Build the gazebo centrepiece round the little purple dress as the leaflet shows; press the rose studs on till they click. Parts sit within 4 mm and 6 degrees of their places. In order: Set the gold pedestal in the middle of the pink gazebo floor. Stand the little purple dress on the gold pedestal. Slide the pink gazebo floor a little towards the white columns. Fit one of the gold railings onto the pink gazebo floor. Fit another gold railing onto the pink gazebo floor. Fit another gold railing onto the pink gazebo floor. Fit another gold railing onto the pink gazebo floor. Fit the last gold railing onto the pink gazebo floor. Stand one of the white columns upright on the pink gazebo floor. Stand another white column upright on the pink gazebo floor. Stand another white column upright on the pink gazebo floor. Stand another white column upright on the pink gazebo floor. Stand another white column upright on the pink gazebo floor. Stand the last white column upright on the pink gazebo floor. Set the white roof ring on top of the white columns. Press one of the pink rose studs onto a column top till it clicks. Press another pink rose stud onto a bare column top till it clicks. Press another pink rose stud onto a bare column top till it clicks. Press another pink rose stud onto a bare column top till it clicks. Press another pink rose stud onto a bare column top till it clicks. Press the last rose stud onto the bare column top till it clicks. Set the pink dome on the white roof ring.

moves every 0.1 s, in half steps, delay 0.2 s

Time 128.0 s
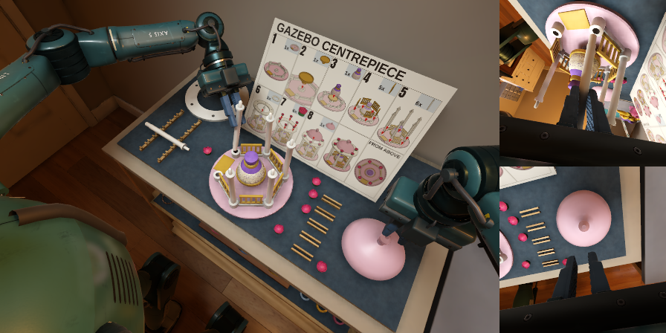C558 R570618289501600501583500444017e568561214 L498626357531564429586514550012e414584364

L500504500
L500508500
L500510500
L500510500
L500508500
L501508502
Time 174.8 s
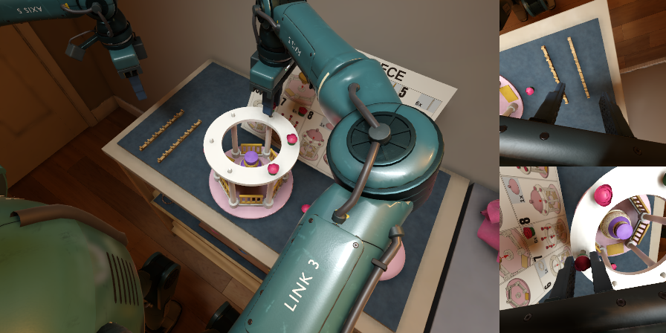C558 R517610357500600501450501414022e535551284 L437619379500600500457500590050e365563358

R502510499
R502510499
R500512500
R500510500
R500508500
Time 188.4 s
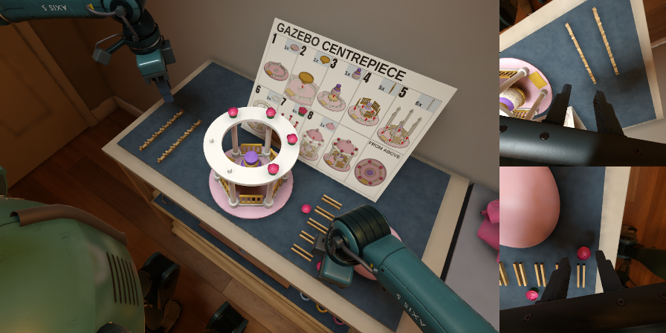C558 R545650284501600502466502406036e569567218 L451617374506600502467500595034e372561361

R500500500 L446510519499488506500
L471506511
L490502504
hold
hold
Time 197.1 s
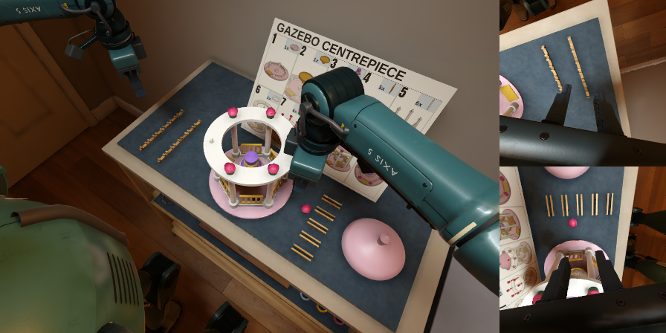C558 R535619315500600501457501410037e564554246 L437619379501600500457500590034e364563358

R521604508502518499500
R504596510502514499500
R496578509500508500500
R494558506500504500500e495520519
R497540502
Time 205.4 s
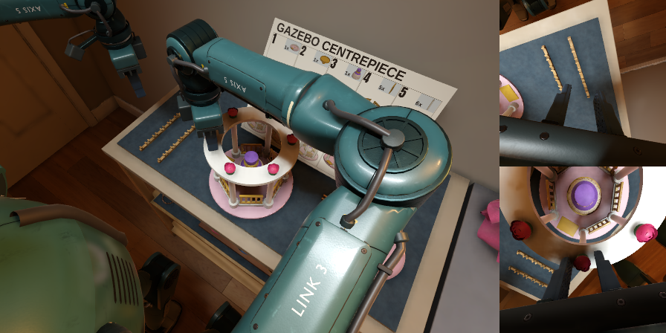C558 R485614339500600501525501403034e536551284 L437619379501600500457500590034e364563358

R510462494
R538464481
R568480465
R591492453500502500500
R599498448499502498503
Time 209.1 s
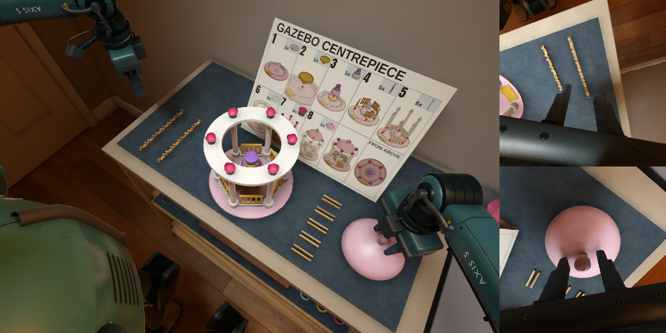C558 R576641294500600501519501402039e569569221 L437619379501600500457500590034e364563358

hold
hold
hold
hold
R500500500500500500490
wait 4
R495480503
R488460507
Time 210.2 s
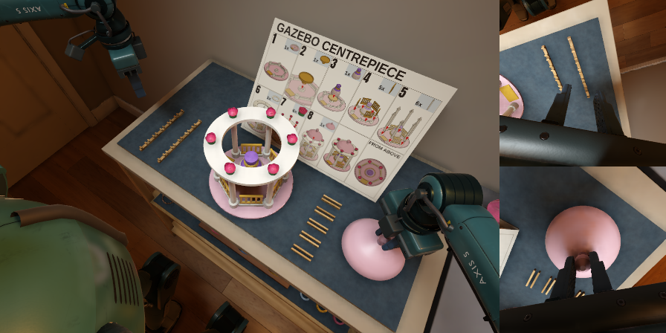C558 R576641294500600501519501402021e569569222 L437619379501600500457500590034e364563358

R476438515
R464424522
R457414529500498500500
R449408532e494458528
R447408533
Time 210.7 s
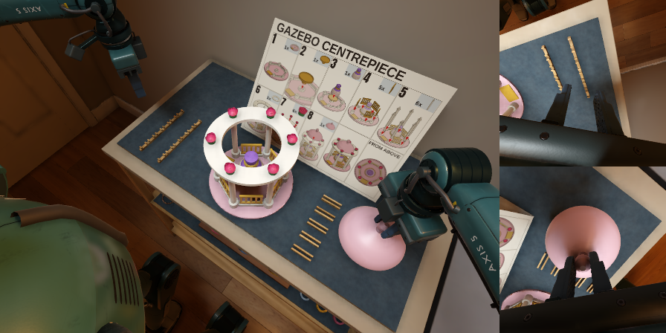C558 R569625299500600501519501402021e569564224 L437619379501600500457500590034e364563358

R444408535500498500500
R439414538
R432420542500498500500
R425430546500498500500
R422438548500498500500
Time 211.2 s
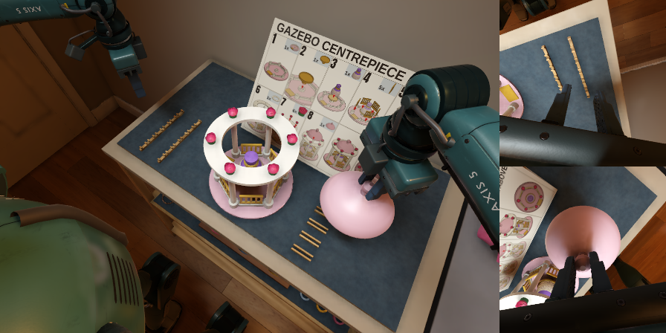C558 R554602308500600501521501402021e566553234 L437619379501600500457500590034e364563358

R418450553500498500500
R414460555500498500500e462462571
R408472557500498500500
R407482558500496500500
R407494558
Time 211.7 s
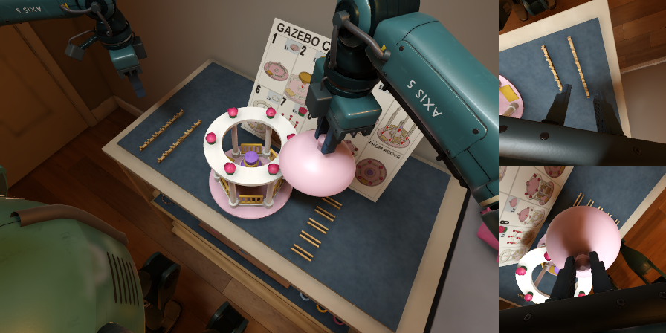C558 R532589323501600500523500403021e557543253 L437619379500600500457500590034e364563358

R409504559
R419510552503498501500
R432516542
R456522527500498500500
R476524515
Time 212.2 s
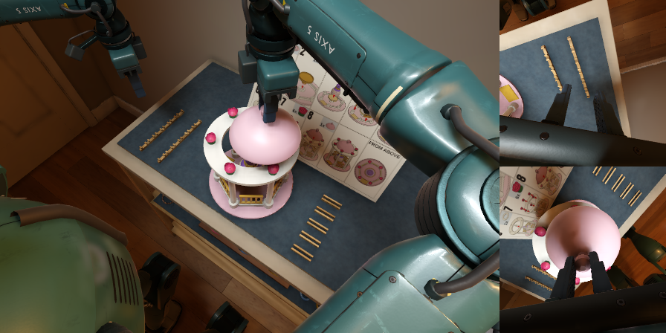C558 R510590337500600501525501403021e545542271 L437619379501600500457500590034e364563358

R492516505
R498506501
R500500500
hold
hold
R500504500
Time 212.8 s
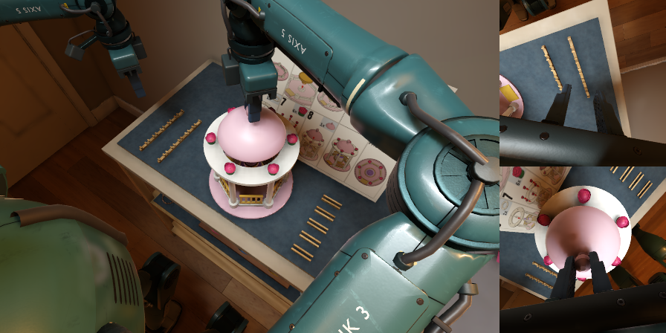C558 R506594339500600500525500403021e543543274 L437619379501600500457500590034e364563358

R500508500
R502512499
R502512499501500502500
R500512500
R500510500
R500510500
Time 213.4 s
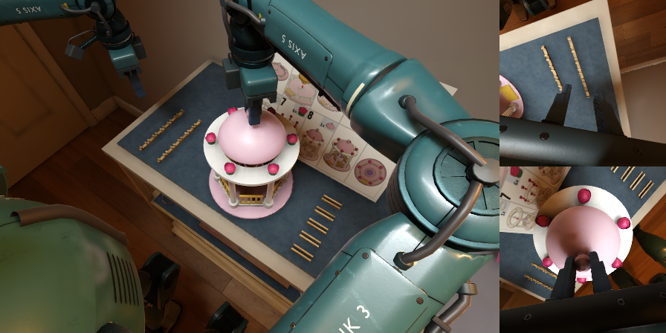C558 R507596339500600501525501403021e544544274 L437619379501600500457500590034e364563358

R500510500
R500512500
R500512500
R499512498
R499510498
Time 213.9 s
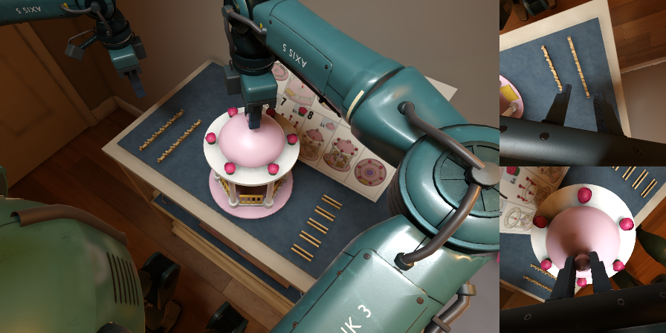C558 R506599339500600501525501403021e544546274 L437619379501600500457500590034e364563358

R500506500
hold
hold
R502502499500500500510
R502502499500500500506
R500500500500500500509
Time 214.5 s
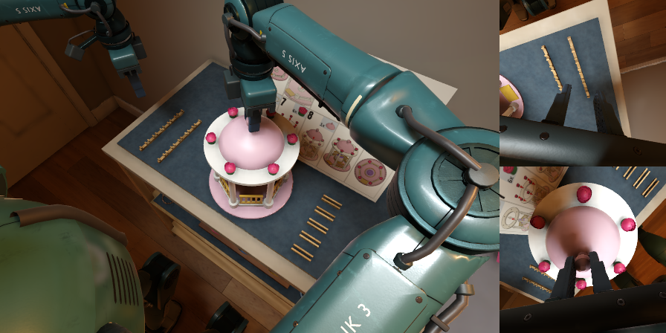C558 R506601339500600501525501403021e545546274 L437619379501600500457500590034e364563358

hold
hold
R500498500
hold
hold
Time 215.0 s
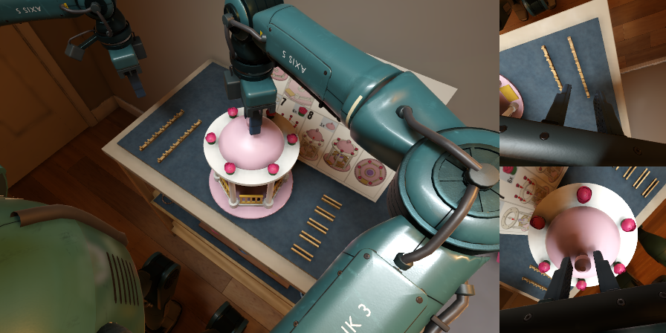C558 R506601339500600501525501403034e545546274 L437619379501600500457500590034e364563358

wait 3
R500480500
R505464497
R525464480500504500500
R551480461500508500503
R574496445500512500500
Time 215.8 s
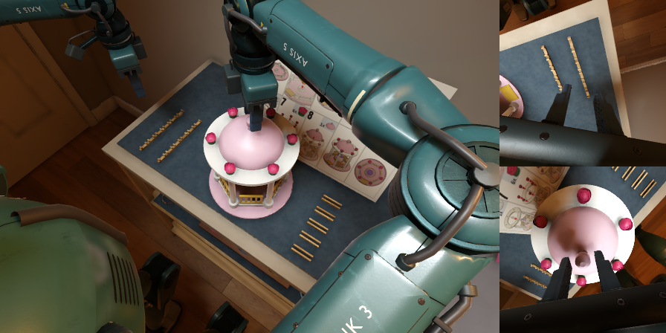C558 R507596338500600501525501403034e545544272 L437619379501600500457500590034e364563358

R584508438500512500513e555502421
R588514434500512500500
R588516434500510500514
R588516434499510498500
R588516434499510498512
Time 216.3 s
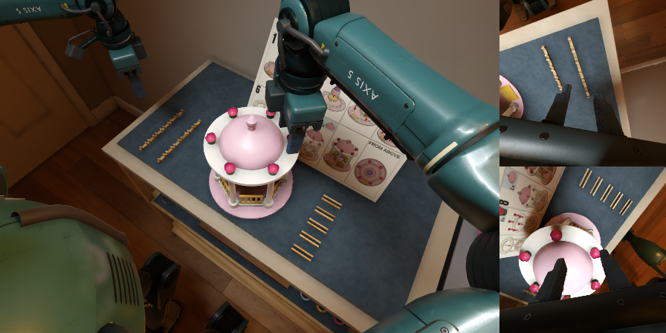C558 R527597323500600501515501401053e559546251 L437619379501600500457500590034e364563358

R587516435500512500500
R588516434500512500500
R588518434497512499500
R585518436497514499500e512520424
R578516440500514500500
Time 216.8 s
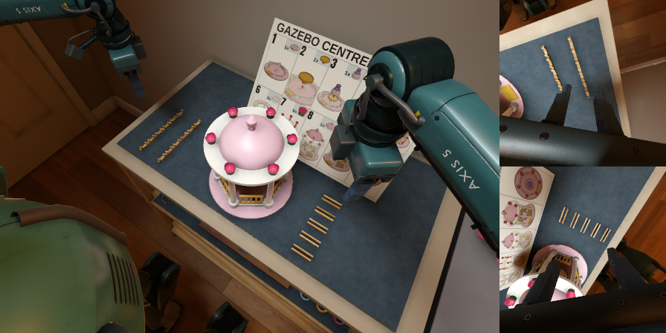C558 R550601305500600502505502400069e567553229 L437619379501600500457500590034e364563358

R571514447500512500500
R555514459499510498500
R540510470499510498500
R523504484
hold
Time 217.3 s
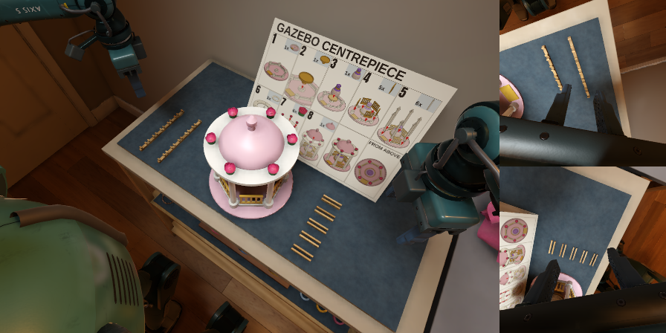C558 R568605291500600501494501400069e567558215 L437619379501600500457500590034e364563358

hold
R498500501
hold
hold
hold
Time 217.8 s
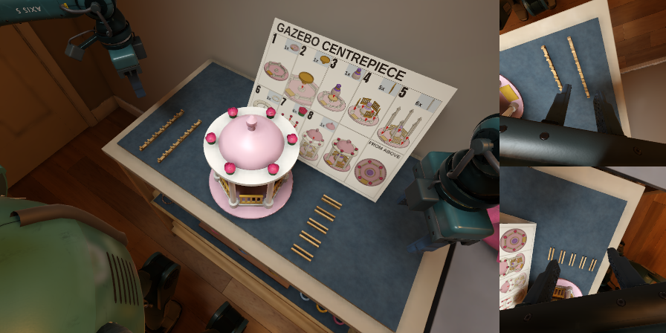C558 R570605290501600501492501400069e567558215 L437619379501600500457500590034e364563358

hold
hold
hold
hold
hold
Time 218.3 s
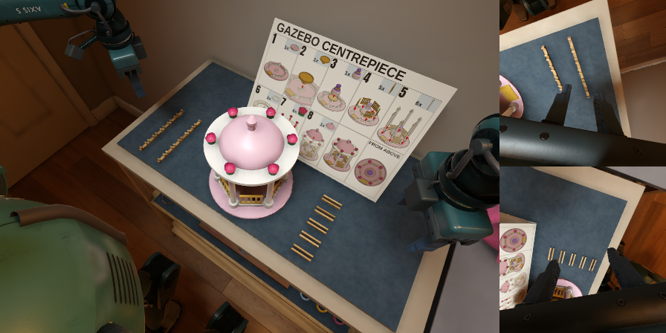C558 R570605290501600501492501400069e567558215 L437619379501600500457500590034e364563358

hold
hold
hold
hold
hold
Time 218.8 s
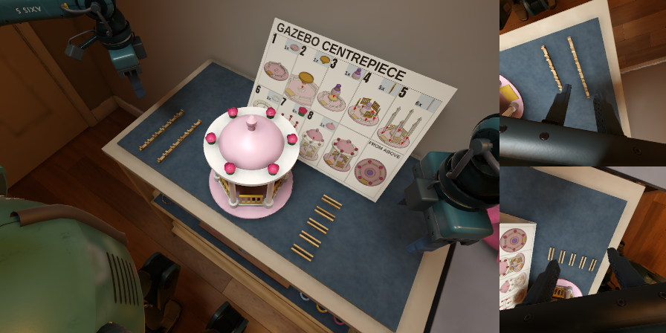C558 R570605290501600501492501400069e567558215 L437619379501600500457500590034e364563358

done
